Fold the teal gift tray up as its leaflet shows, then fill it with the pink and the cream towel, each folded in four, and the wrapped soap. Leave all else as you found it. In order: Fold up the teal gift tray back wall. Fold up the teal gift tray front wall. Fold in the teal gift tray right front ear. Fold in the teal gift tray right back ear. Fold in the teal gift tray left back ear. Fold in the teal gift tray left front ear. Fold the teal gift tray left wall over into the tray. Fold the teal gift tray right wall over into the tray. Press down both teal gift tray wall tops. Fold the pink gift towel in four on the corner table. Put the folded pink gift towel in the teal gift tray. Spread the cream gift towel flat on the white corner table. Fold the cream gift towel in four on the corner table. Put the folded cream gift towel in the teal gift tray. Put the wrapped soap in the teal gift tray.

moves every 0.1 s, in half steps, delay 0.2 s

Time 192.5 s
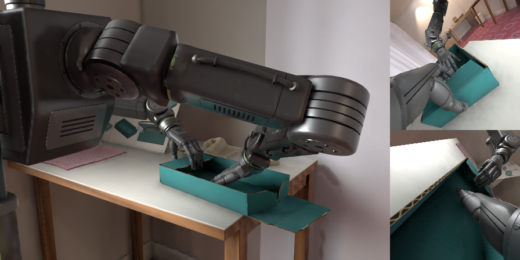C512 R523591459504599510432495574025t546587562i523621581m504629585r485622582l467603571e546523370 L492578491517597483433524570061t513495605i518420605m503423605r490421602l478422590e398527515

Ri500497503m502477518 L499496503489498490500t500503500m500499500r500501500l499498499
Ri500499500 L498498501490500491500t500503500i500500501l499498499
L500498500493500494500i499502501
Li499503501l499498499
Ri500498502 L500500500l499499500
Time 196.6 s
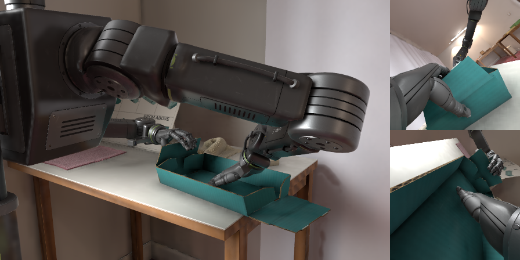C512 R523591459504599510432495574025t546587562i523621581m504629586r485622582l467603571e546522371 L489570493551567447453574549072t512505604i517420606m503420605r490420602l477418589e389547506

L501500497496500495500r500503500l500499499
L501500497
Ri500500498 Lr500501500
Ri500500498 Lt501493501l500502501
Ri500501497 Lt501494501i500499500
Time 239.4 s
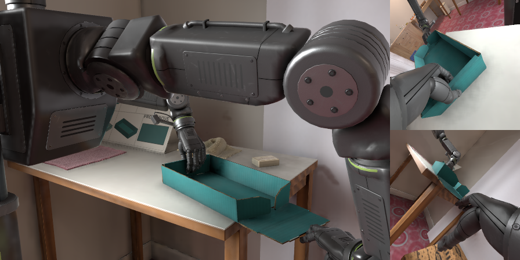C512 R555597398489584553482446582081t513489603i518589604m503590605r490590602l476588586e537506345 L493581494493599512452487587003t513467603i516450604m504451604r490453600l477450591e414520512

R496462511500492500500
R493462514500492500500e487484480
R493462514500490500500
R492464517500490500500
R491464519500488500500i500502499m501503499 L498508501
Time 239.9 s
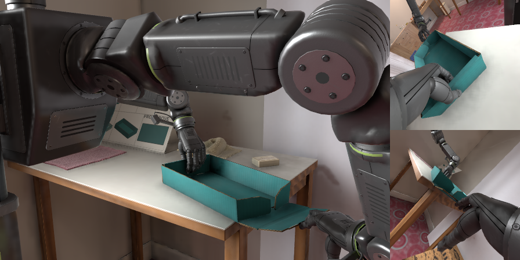C512 R555588399487584553479446581081t513489603i517588605m503588605r490590602l476588586e535501341 L493581494493599512452486587003t513467603i516451604m504451604r490453600l477450591e414520512

R490466522500488500500
R488468523500486500500i501503499m502505499
R487470525500486500500i500503499m502506500
R485470526500486500500i500502499
R486472528500486500500m502504500
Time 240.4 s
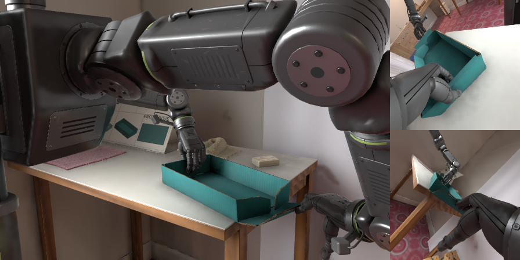C512 R554581402483584552473446579081t513489603i517587605m503587605r490590602l476588586e533499339 L493581494493599512452486587003t513467603i516451604m504451604r490453600l477450591e414520512

R486474528500486500500
R486476528500486500500m501503499
R485480526500488500500
R486484524500490500500
R488486518500492500500m500502499
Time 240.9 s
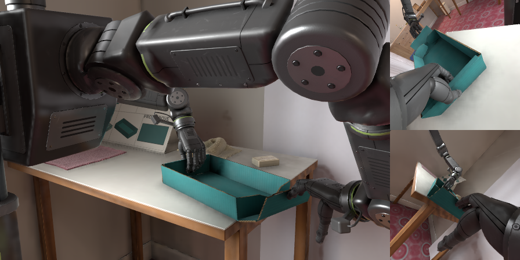C512 R551576407478584550466445577081t513489603i517588604m504591606r490590602l476588586e533498339 L493581494493599512452486587003t513467603i516451604m504451604r490453600l477450591e414520512

R491490515500494500500i501502499
R491494510m500501500
Ri501503499m500501500
R495498504500498500500m500501500
Ri501502499
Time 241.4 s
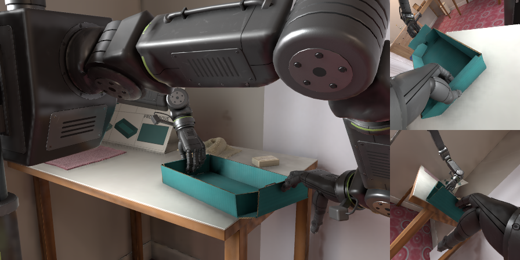C512 R550574410475584549462446575081t513489603i517587604m504591605r490590602l476588586e533498339 L493581494493599512452486587003t513467603i516451604m504452604r490453599l477450591e414520512

Ri501500500
Ri501499500m499500500
Ri501498501 Lm500505498r500502499
Ri501497501
Ri500497501
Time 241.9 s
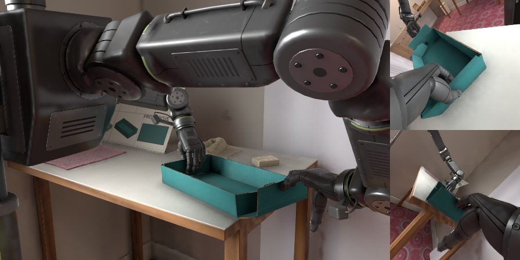C512 R550573410475584548462445574081t513489603i517586604m504590605r490590602l476588586e533498339 L493581494493599512452486587003t513467603i516451604m504452604r490453599l477450591e414520512

hold
Ri500504499m500503499
Ri500506499
Rm501504499
Ri500505499
Ri500505498m500500501
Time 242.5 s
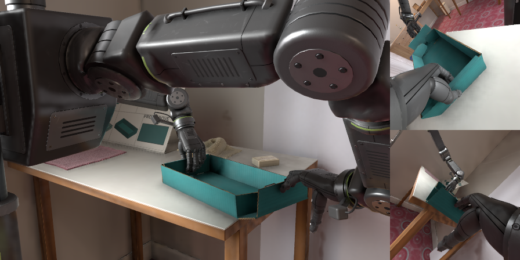C512 R549573411475584549461445574081t513489603i518585605m503589605r490590602l476588586e533498339 L493581494493599512452486587003t513467603i516451604m503452604r490453599l477450591e414520512

hold
Ri499505498
hold
Ri500507497
hold
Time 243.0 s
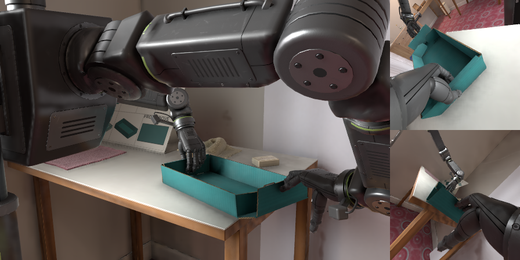C512 R549573411475584549461445574081t513489603i518586605m503590606r490590602l476588586e533498339 L493581494493599512452486587003t513468603i516451604m503452604r490453599l477450591e414520512

Ri500507497
hold
Ri500507497
Ri500507497
hold
hold
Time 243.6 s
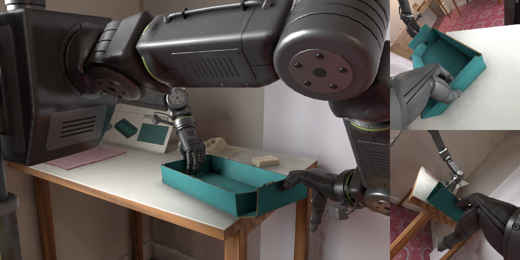C512 R549573410475584549461445574081t513489603i518588605m503590606r490590602l476588586e533498339 L493581494493599512452486587003t513468603i516451604m503452604r490453599l477450591e414520512

R498502501
R500504500
R501506497500498500500m500499500
R503510497500496500500
R504514494
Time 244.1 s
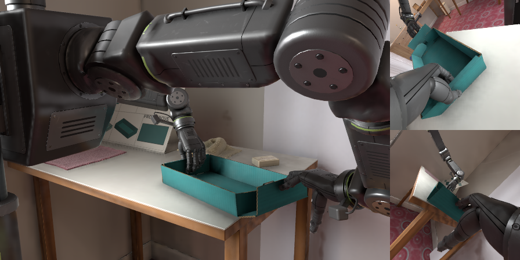C512 R549574410475584549461445574081t513489603i518590604m503590606r490590602l476588586e533498339 L493581494493599512452486587003t513468603i516451604m503452604r490453599l477450591e414520512

R506518493499494498500
R504520494499494498500 Lm500504499r500502499
R503522497499494498500i501504498
R500524500500494500500
R499524503500492500500i501503499
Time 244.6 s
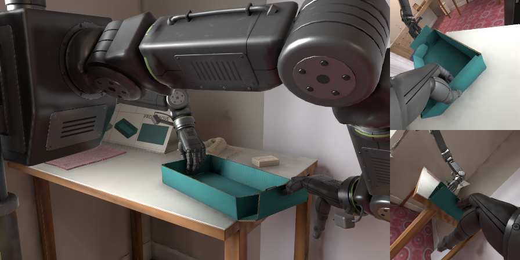C512 R551577409473584548459445573081t513489603i517590604m503589606r490590602l476588586e535500341 L493581494493599512452486587003t513467603i516451604m503452604r490453599l477450591e415520512

R500524504498492501500i501503499
R500520504497492499500
R499514507497492499500
R497508508499494498500i501501500
R494504511i501500500
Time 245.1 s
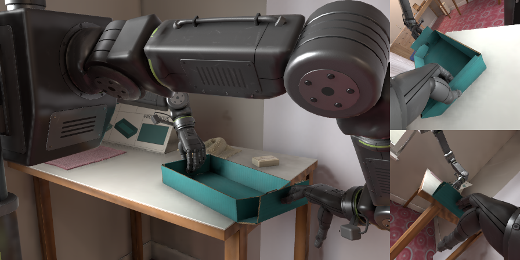C512 R551581409471584547456445571081t513489603i518592603m503589606r490590602l476588586e537503344 L493581494493599512452486587003t513467603i516451604m503452604r490453599l477450591e415520512

R490500513i501500500
R490500513499498498500
R490498511i500501500
Ri500501500
Ri500501500
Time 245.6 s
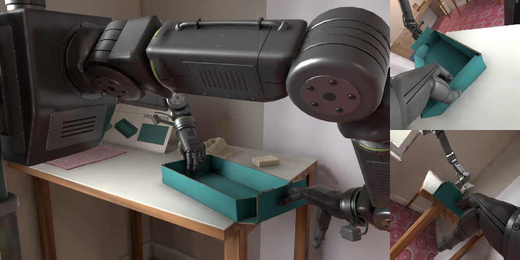C512 R551582411470584546453445569081t513489603i518590604m503589606r490590602l476588586e538504346 L493581494493599512452486587003t513467603i516451604m503452604r490453599l477450591e415520512

R495500504i500501500
Rm500501499
hold
hold
Rm500501500
